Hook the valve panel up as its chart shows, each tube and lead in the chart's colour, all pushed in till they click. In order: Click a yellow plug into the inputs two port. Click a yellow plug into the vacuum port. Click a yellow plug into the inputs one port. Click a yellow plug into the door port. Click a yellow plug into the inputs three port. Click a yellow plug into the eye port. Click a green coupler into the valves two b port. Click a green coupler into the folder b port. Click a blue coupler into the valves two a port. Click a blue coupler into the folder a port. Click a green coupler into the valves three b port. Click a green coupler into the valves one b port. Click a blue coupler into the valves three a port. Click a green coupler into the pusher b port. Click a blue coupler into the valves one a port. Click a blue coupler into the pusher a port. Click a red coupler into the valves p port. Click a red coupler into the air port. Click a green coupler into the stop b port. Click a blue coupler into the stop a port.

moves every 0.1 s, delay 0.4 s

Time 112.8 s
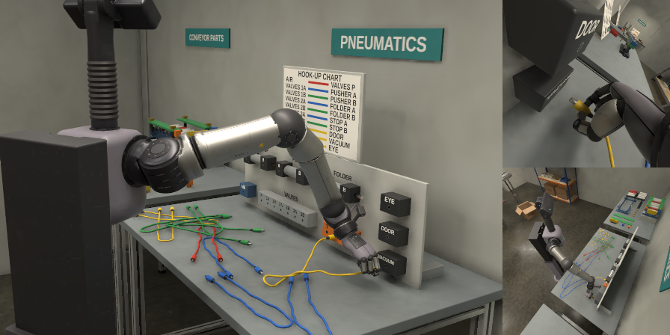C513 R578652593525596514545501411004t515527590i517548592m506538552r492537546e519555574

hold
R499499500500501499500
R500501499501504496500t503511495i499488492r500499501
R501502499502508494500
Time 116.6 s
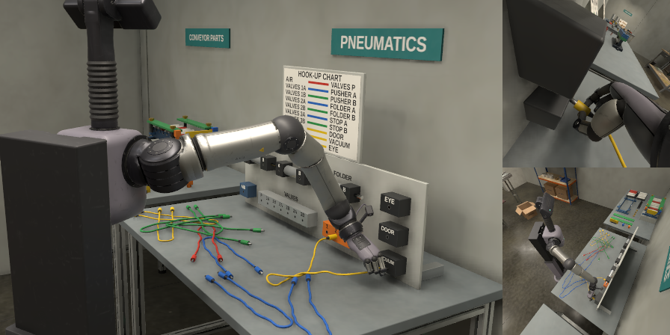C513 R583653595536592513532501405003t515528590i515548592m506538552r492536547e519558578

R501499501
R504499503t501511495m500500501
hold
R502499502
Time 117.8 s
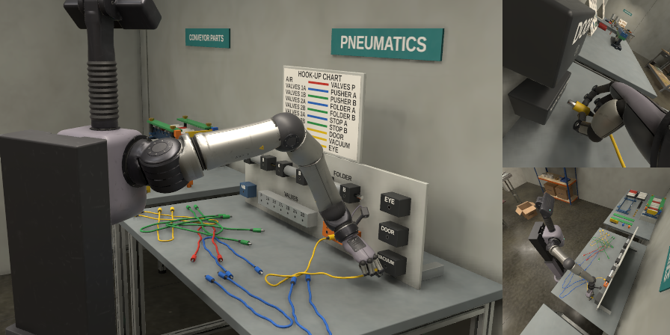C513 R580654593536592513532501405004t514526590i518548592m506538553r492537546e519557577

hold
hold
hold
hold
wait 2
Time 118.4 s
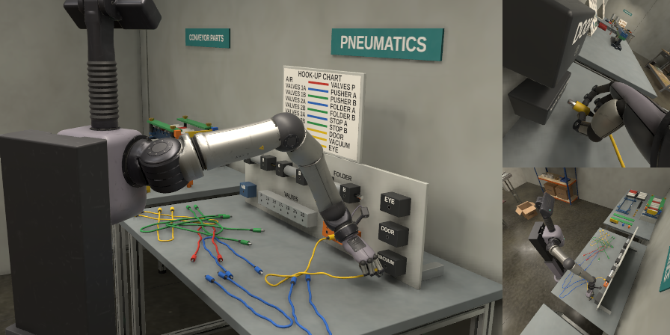C513 R580654593536592513532501405004t515526590i518548592m506538553r492536547e519557577

hold
hold
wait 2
Rt503512494
hold
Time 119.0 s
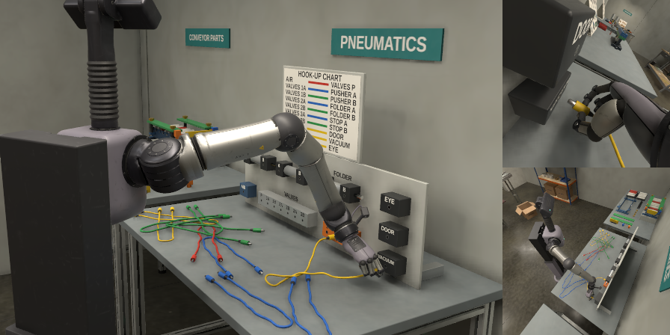C513 R580654593536592513532501405004t515526590i518548592m506538553r492536547e519557577

hold
hold
hold
hold
hold
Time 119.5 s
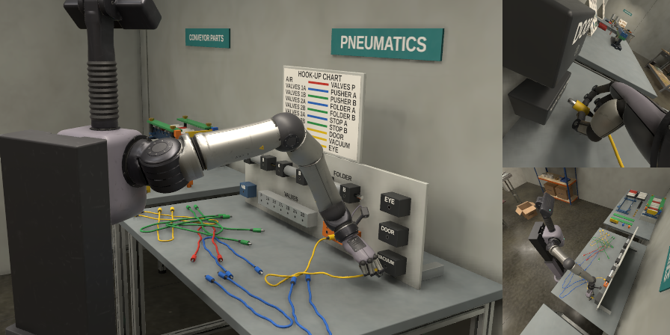C513 R580654593536592513532501405004t516526590i518548592m506538553r492536547e519557577

hold
hold
hold
hold
hold
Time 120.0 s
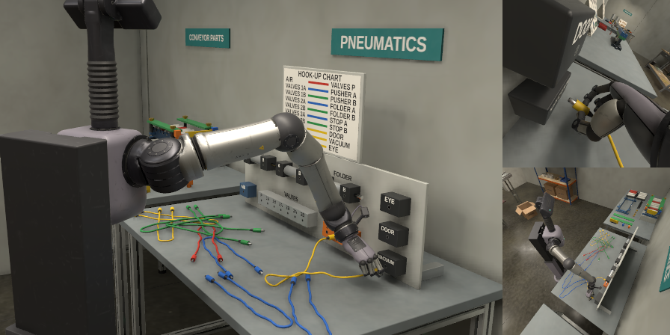C513 R580654593536592513532501405004t517526590i518548592m506538553r492536547e519557577

hold
hold
hold
hold
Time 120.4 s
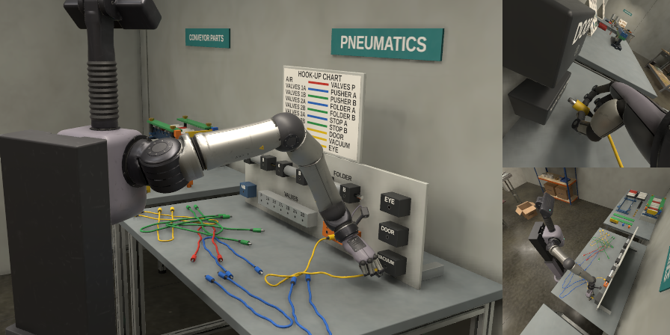C513 R580654593536592513532501405004t517526590i518548592m506538553r492536547e519557577

hold
hold
Rt503512495
hold
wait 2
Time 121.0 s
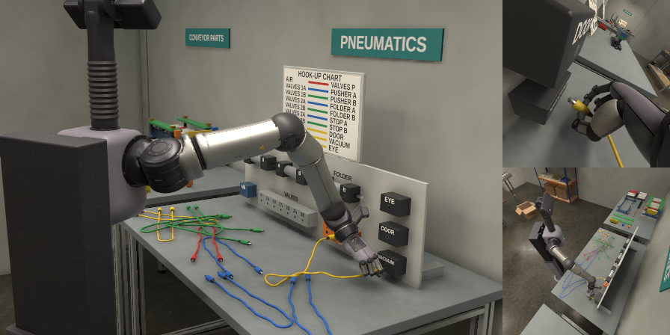C513 R580654593536592513532501405004t517526590i518548592m506538553r492536547e519557577

hold
hold
hold
hold
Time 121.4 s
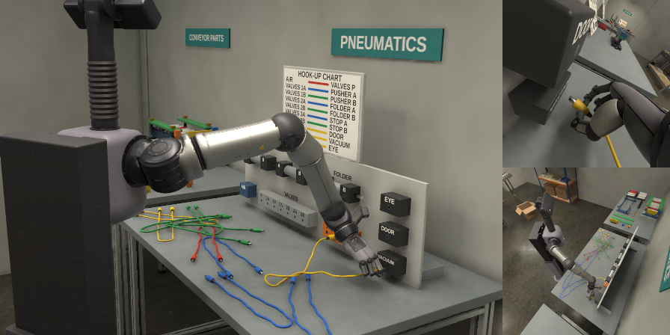C513 R580654593536592513532501405005t519526590i518548592m506538553r492536547e519557577

hold
hold
hold
hold
hold
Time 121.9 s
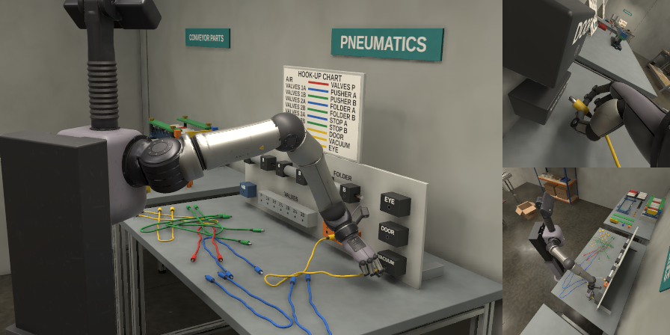C513 R580653593536592513532501405005t519526590i518548592m506538553r492536547e519557577

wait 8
Rt500512495
hold
hold
hold
hold
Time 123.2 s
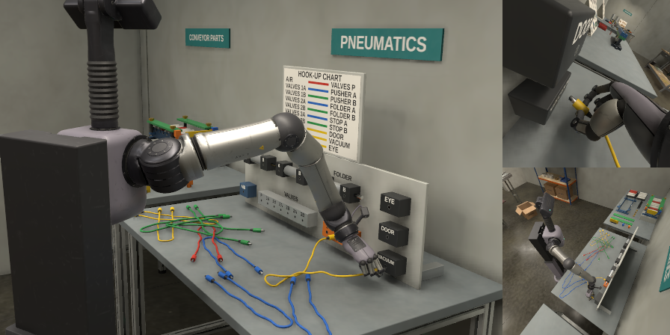C513 R580653593536592513532501405005t519526590i518548592m506538553r492536547e519557577

hold
hold
hold
hold
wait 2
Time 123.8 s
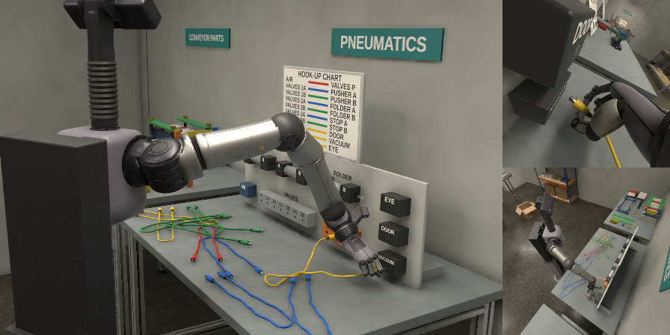C513 R580653593536592513532501405005t518526590i518548592m506538553r492536547e519557577

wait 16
R495499498500501499500
R491499495
R485499492500503499500
R481498491501506499500
R480499492501511498500
R483498496501516496500
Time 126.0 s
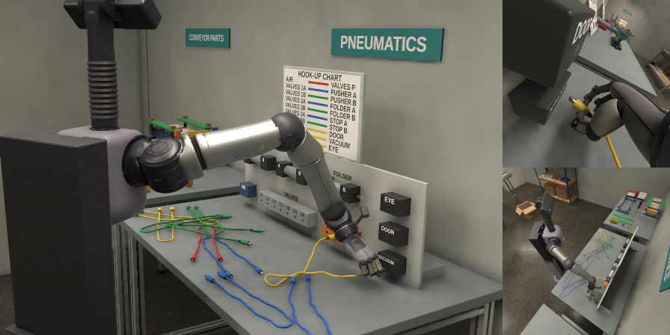C513 R580654593536592513531501405005t518526590i518548592m506538553r492536547e519557577

R487499500500520495500
R490498502500522495500
R491498503499523495500
R492498503499523495500
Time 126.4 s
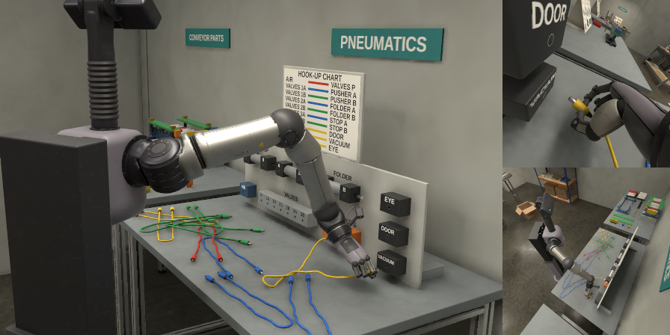C513 R574653590539592511523502403005t518526590i518548592m506538553r492536547e519555576

R494500503499522495500
R497503502499519496500
R501507500500513497500
R504510499500508498500
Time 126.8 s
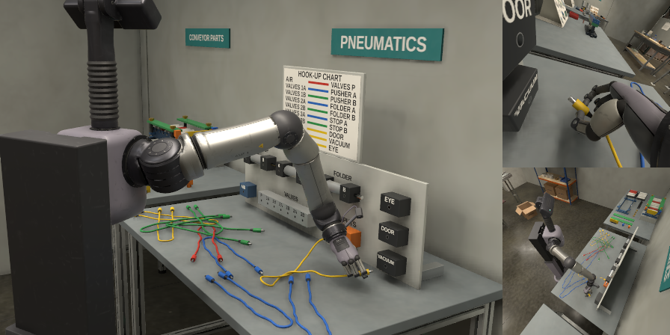C513 R571653590546589499498501400004t518526590i518548592m506538553r492536547e518558581

R507512498500505499500
R508513498t499512495
R507511498
R505508498
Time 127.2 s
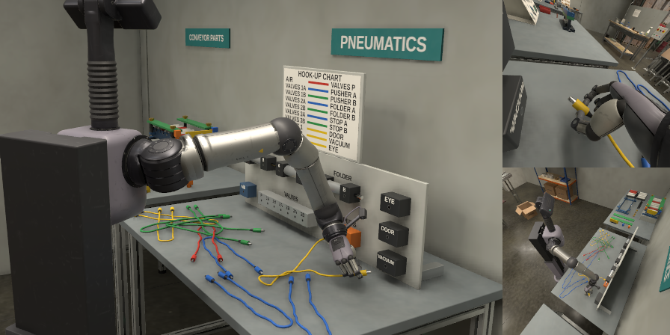C513 R571654591548587489477500403004t518526590i518548592m506538553r492536547e518563584

hold
hold
R500499500
R500499500500501499500
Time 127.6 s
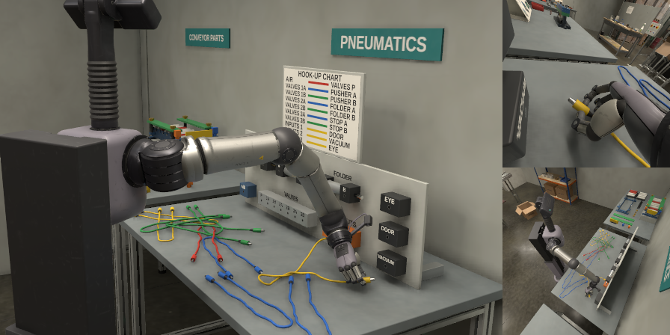C513 R573659590548587487473500404004t516526590i518548592m506538553r492536547e519569586

hold
hold
R498499500500500500500t503512494
hold
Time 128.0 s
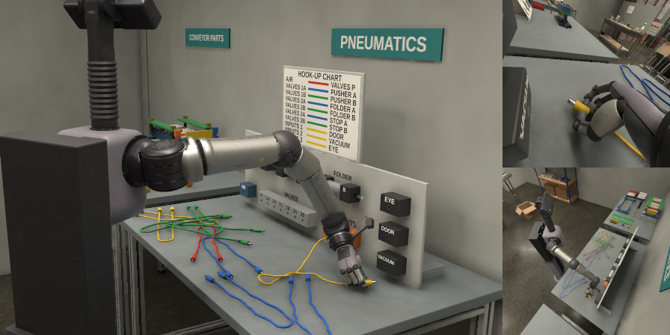C513 R574660590548587487474500404004t516526590i518548592m506538553r492536547e519569586

Rt502509496i499490494
Rt500503499i500497498
Rt499499500i500501500
Rt499498500i500502500
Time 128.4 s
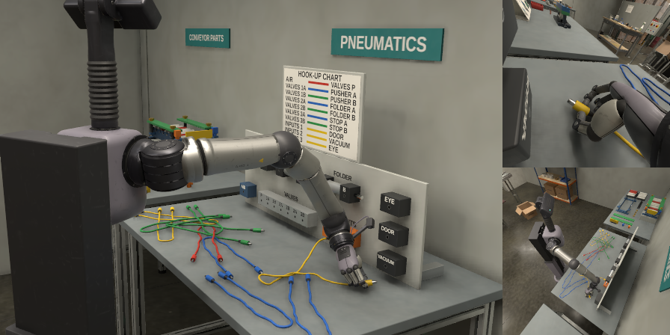C513 R574660590549586487473500404004t516526590i518548592m506538553r492536547e519570586

Rt499497500i500503500
Rt499496501i500503500
Rt498489500i498513499m500499504r500499504
Rt498486503i498519501m500500505r500498505
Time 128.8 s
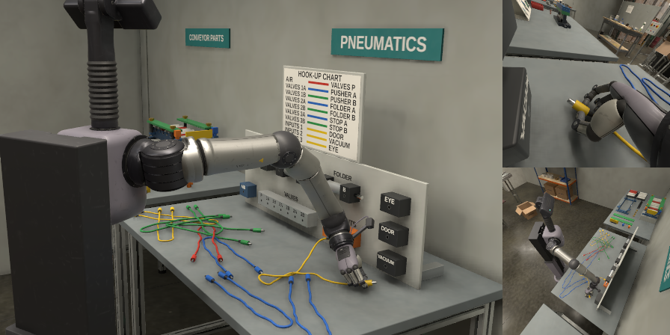C513 R574660590549586487473500404006t516525590i519549593m506538553r492536547e519570586

Rt498489501i497516500m500500505r500498506
Ri497509500m500500505r500499505
Ri497503499
Ri497501500m500499503
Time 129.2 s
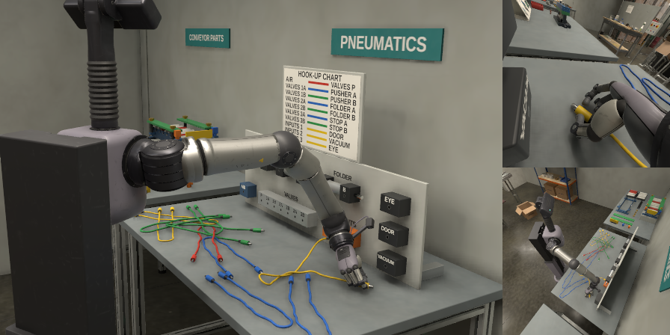C513 R574660590549586487473500404019t515517591i518558592m506538555r492535549e519570586

R499498500m500499502
R499494500i499500500
R499489500
R499483500
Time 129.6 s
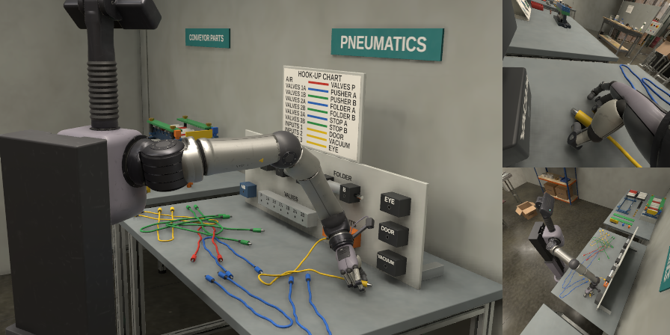C513 R574660590549586487473500404033t513509592i514571592m506537561r492534555e519570586

R497479501t500503499i501496499
R493478506t501511498i501489499
R488479511t500506499i501494499
R486484514t500501500
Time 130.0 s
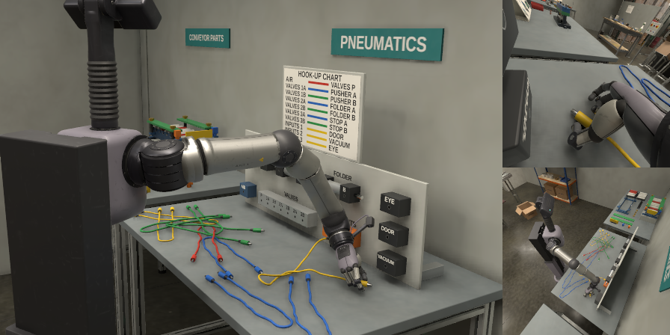C513 R574658590549586487473500404033t513509592i513571592m506537562r492534555e519567585

R486488513t500501500i500496500
R490493508i500496500
Rt500503499
R498499501t500503499
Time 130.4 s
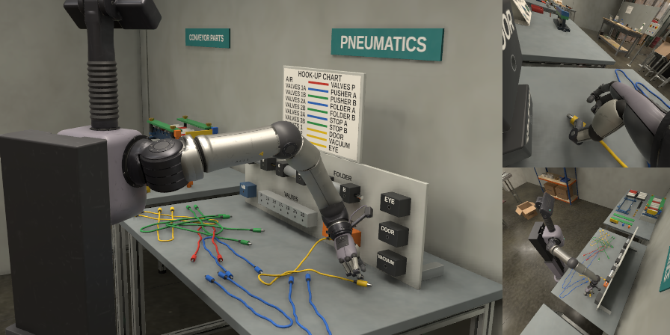C513 R572651592549586487473501404022t513516591i514563591m506537562r492534555e518561585

Rt501508498i502491497m500500499r500500499
Rt501502500i500499500m500500501r500500501
Rt501504499i501496499m500500499r500500499
R501502499500502500500t500498501i499505502m500500501r500500501
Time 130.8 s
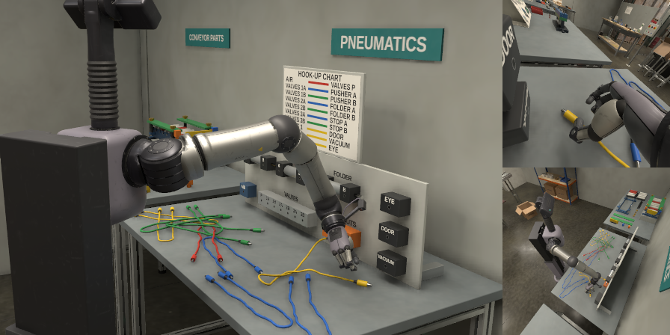C513 R569649595549586487473501404018t513517590i514560591m506537562r492534555e517560585

R503506498500505500500
R506512497500509500500
R507517496500511501500
R507519496500510500500t500499500
